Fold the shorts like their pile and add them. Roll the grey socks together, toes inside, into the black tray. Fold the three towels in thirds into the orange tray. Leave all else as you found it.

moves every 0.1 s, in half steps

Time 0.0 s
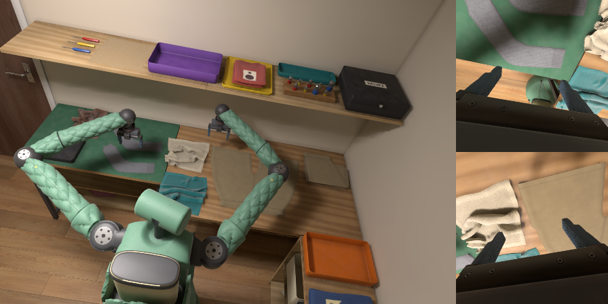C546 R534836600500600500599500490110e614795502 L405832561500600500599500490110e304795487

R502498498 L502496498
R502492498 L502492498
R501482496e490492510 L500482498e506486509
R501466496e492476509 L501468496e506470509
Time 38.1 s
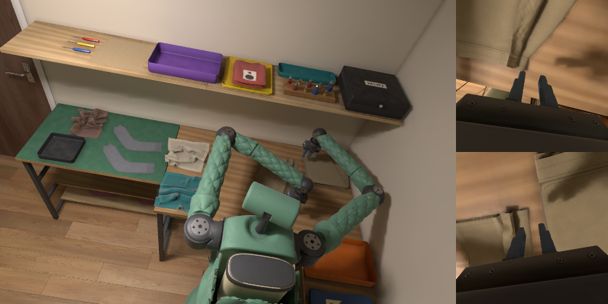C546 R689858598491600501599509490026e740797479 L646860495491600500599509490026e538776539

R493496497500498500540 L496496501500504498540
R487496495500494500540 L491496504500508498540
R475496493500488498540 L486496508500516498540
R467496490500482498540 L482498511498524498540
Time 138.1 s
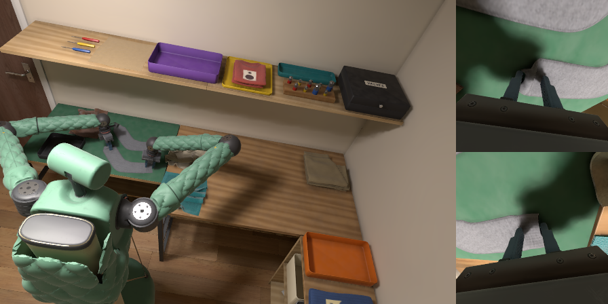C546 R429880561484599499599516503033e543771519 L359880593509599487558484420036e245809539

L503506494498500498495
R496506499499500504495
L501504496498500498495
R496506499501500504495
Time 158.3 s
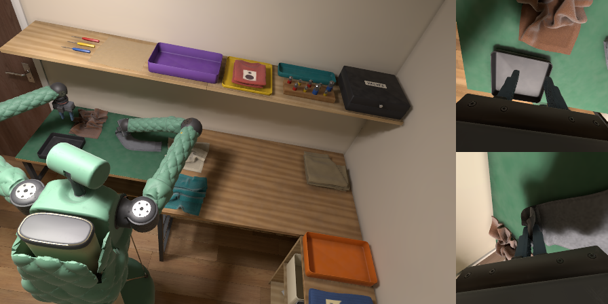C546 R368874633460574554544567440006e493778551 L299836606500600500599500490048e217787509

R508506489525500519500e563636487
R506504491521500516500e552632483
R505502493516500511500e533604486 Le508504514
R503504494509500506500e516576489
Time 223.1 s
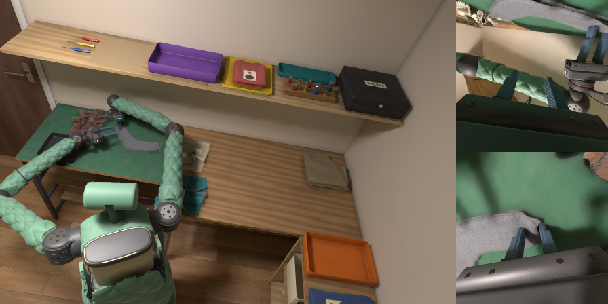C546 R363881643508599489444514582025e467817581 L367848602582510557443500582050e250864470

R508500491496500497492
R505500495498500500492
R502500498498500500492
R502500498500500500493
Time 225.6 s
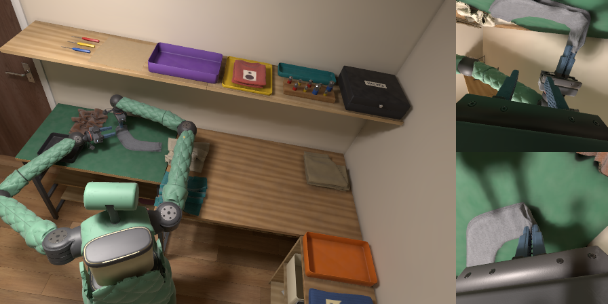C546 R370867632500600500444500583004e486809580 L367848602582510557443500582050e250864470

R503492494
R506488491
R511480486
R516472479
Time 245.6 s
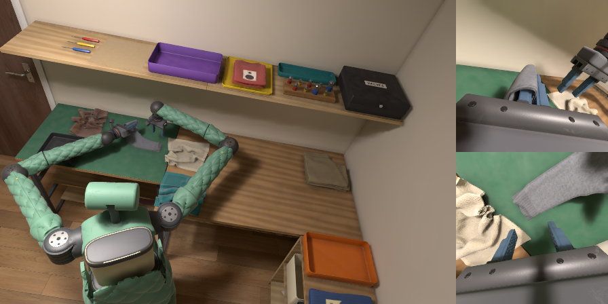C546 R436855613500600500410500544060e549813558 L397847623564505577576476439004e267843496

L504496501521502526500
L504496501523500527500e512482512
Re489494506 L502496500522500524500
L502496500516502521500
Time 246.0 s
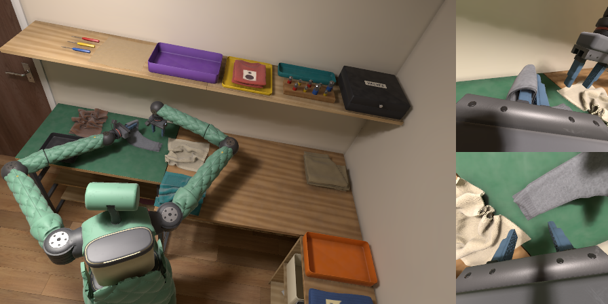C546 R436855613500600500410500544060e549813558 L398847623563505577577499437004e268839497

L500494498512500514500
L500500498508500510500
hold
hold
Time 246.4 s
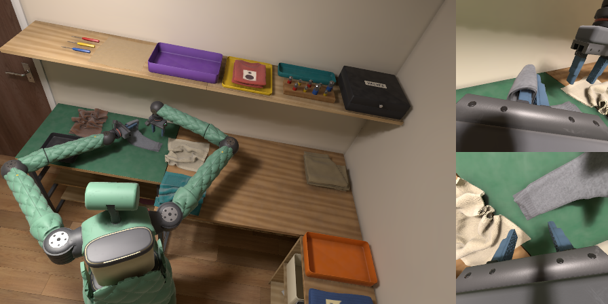C546 R436855613500600500410500544060e549812558 L398847624563505577577509436004e268836498

hold
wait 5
L500496498504500503500
L500496498507500507500
L502496498510500512500
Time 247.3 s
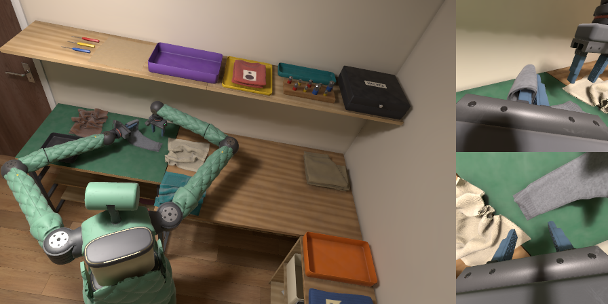C546 R436855613500600500410500544060e549812558 L398847624563505577576512437004e269836498

L502496498515500517500
L502496500520502524500
L504496501521502526500
L504496501521500526500
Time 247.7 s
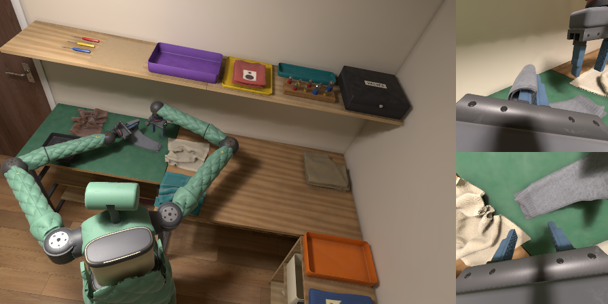C546 R436855613500600500410500544060e549812558 L399847624563504577571535440004e269833499

L504496501523500527500
L502496500523502527500
L502496500523502529500
L502494500523500529500
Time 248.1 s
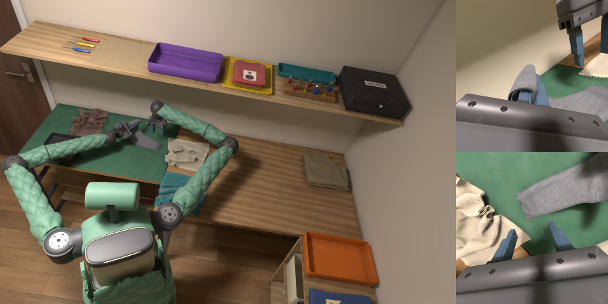C546 R436855613500600500410500544060e549812558 L400847625563504577562557446004e271829500

L504496501521500526500
L504496501521502526500
L504494501523502529500
L504496501523500529500e514482511
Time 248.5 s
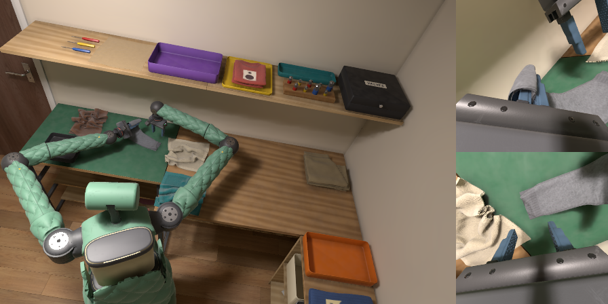C546 R436855613500600500410500544060e549812558 L401846626563504578546578458004e272824500

L504496499523500527500
L504496499523502527500
L502496500523502527500e516484511
L502494500521500526500
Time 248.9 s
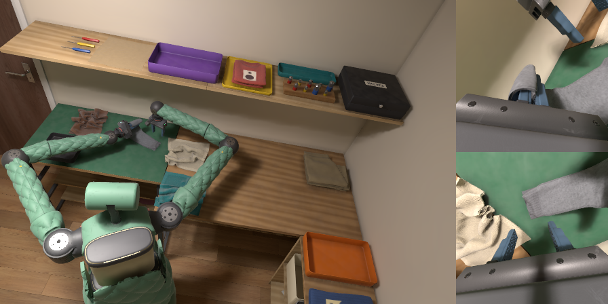C546 R436855613500600500410500544060e549812558 L402846626563503578529592473004e274819501

L502494500521500528500
L504496501523502529500
L504496501523502527500
L502496498523500527500
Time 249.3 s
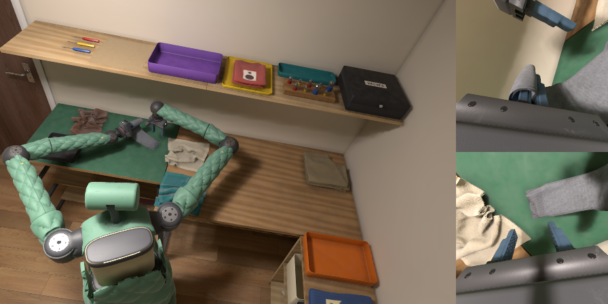C546 R436855613500600500410500544060e549812558 L403846627563503578508599489004e277812502

L502494498521500526500
L504496499521502528500
L504494501523502529500
L502496498523502527500
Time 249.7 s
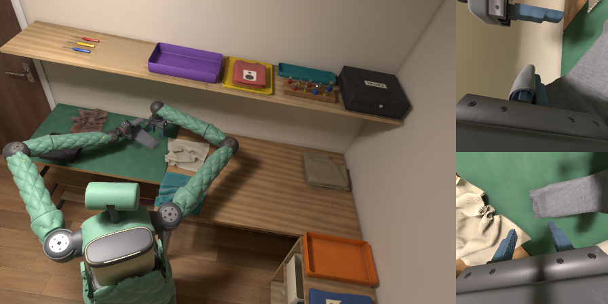C546 R436855613500600500410500544060e549812558 L404846627563503578488599506004e280806503

L502496498523502527500
L502496498523500527500
L504496499523500527500e524480513
L504496499523502529500
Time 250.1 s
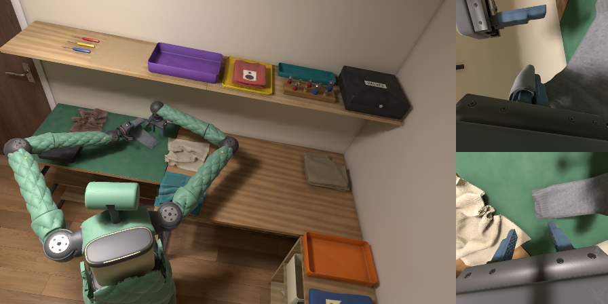C546 R436855613500600500410500544060e549812558 L404846628563502578468592523004e283800503

L504494499523502529500
L502496498523502527500e522484510
L502496498521502526500
L504496499521502526500
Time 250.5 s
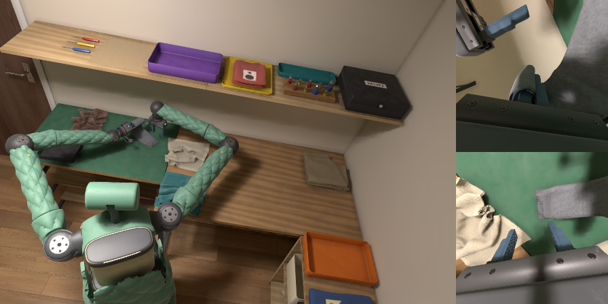C546 R436855613500600500410500544060e549812558 L405846628564503577451578538004e287793504

L504494499523502527500
L502496498523502527500
L502496498523502527500e528484511
L504496499523502527500
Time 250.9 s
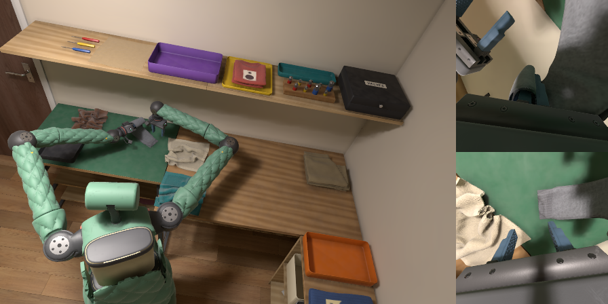C546 R436855613500600500410500544060e549812558 L406846628565502576438559551004e292786504

L504494499523500527500
L502496498523500527500
L503496496523502527500e516504513
L502496498524502525500e504518513
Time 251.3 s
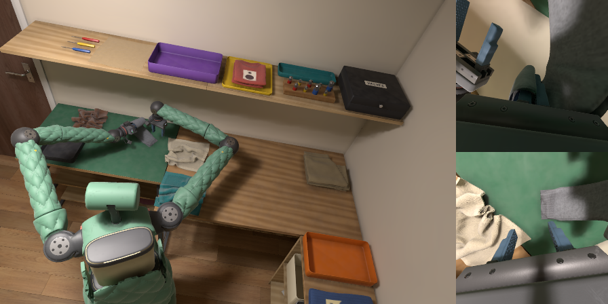C546 R436855613500600500410500544060e549812558 L407846628565502576429535560004e297781505

L502496500524502525500
L502496498525502527500e508514512
L505494497525502527500e500522510
L502496498523502527500
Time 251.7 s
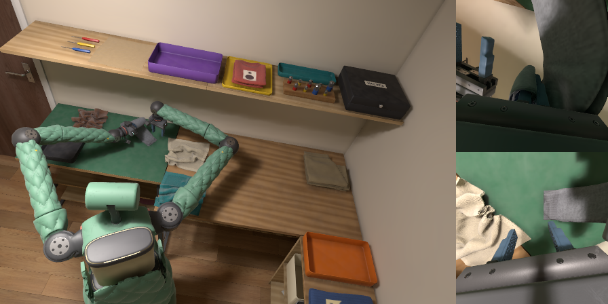C546 R436855613500600500410500544060e549812558 L408846629566501575425509566004e298781505

L502496498523502527500e506516513
L505494497524502525500e497526514
L502496498524502525500e493532513
L502496498524502525500e496530511
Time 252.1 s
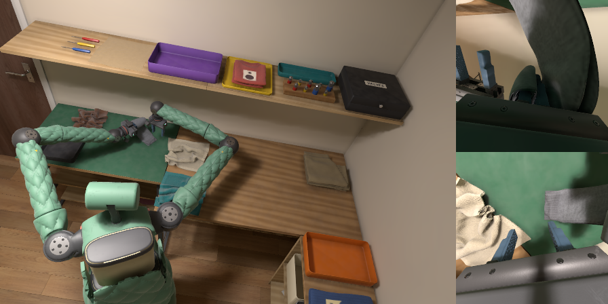C546 R436855613500600500410500544060e549812558 L408845629567501574427482566004e297782506

L502496498524502525500
L502496498522502522500
L505494497521502520500e508512512
L503496496514500515500e496526511
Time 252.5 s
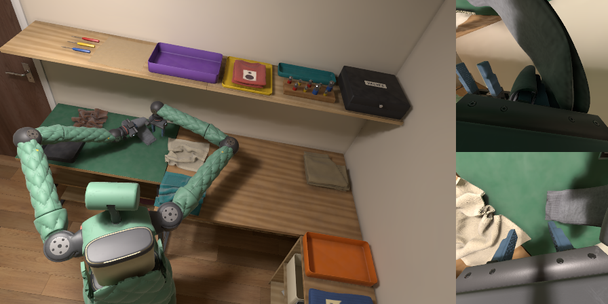C546 R436855613500600500410500544060e549812558 L409845629568500574432461562004e299782506

L500498498507500507500e492532511
L498496498505500505500
L498496498
L501494496500500500500
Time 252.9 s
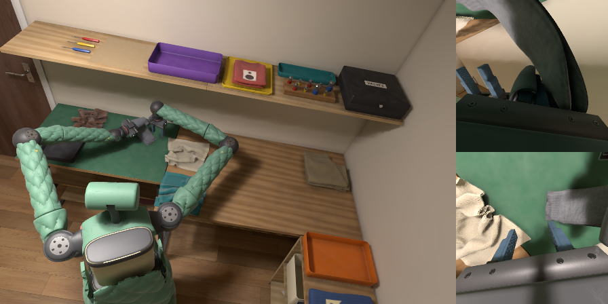C546 R436855613500600500410500544060e549812558 L409846629568500574433458561004e298783506

hold
L498496498
hold
hold
L500496498504500503500
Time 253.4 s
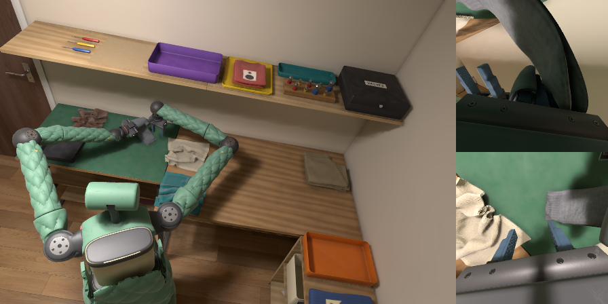C546 R436855613500600500410500544060e549812558 L409845629568500574433458561004e297783506

L501496496507500505500
L501496496512502510500
L502494498517502515500e500524512
L502494498523500519500e495532513
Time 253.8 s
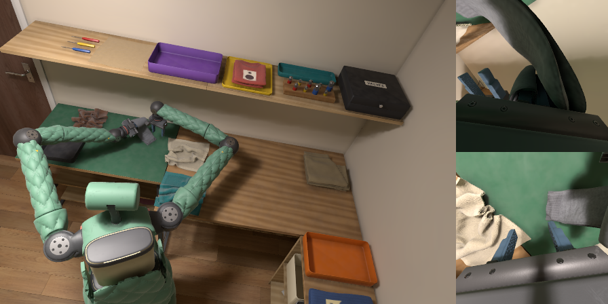C546 R436855613500600500410500544060e549812558 L410845630568499573438446557004e298783506

L502494498527500521500
L502494498526502523500
L504494499528502526500e508514512
L502494498528500526500e498526512
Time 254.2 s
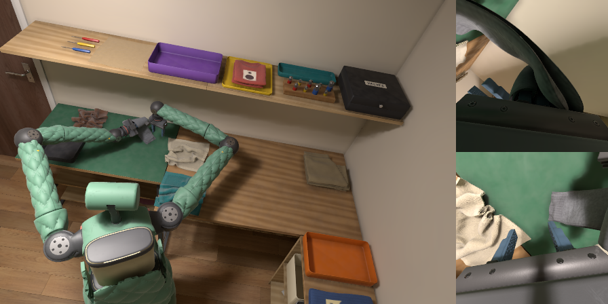C546 R436855613500600500410500544060e549812558 L410845630569497572450425544004e299784507

L500494498526500523500
L503494496526500523500e502522513
L505494497526500523500e495532513
L502496498526500523500
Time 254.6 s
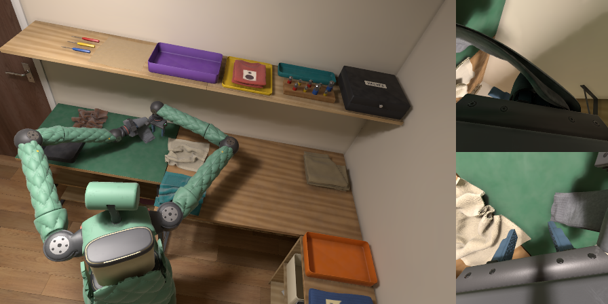C546 R436855613500600500410500544060e549812558 L411844630570495571463412530004e298786508

L502494498526502523500
L503492496528502524500e508516512
L502494498528500524500e498530512
L500496498526500523500
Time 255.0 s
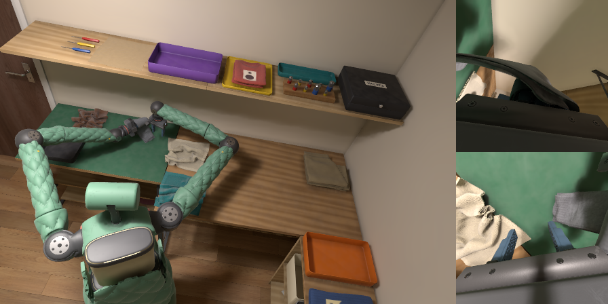C546 R436855613500600500410500544060e549812558 L412844630571493570480403511004e298787508

L500496498526500523500
L503494496528500524500e508516512
L502494498528500524500e496532511
L500496500527498521500
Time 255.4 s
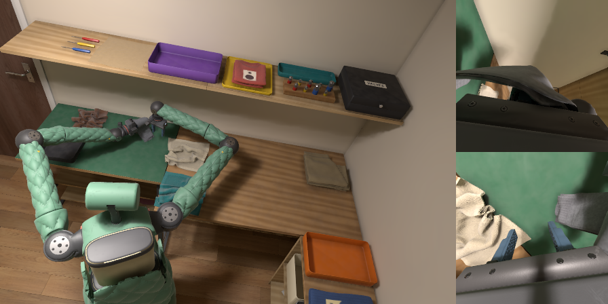C546 R436855613500600500410500544060e549812558 L412844631573492568499401489004e298788509

L502496498527500521500
L505494497526500523500e506516511
L503494496526500523500e492532511
L501496496529500522500
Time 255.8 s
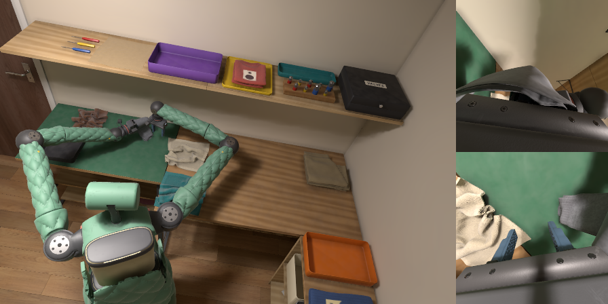C546 R436855613500600500410500544060e549812558 L413843631574491566516406470004e298789509

L500496498529500522500
L502494498527500521500
L502494498528498524500e508516512
L503496496528498524500e496532511
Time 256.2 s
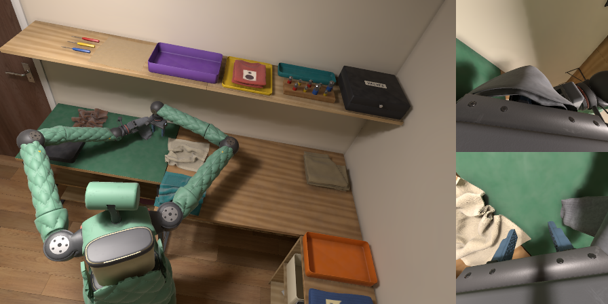C546 R436855613500600500410500544060e549812558 L413843631575490565531418451004e299789510

L498496498527500521500
L498496498525500519500
L503496496521500518500
L503496496516500513500
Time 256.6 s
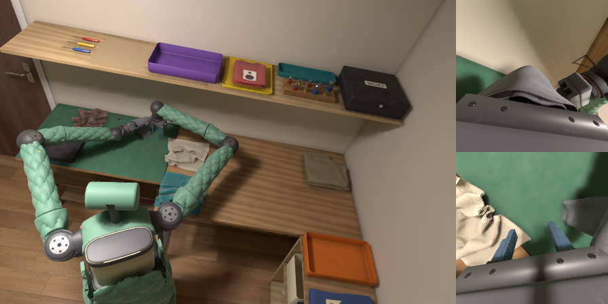C546 R436855613500600500410500544060e549812558 L413843631577490563541432440004e298790510

L501494496511500508500
hold
hold
hold
R502492498498502500520 L500496498504500503500
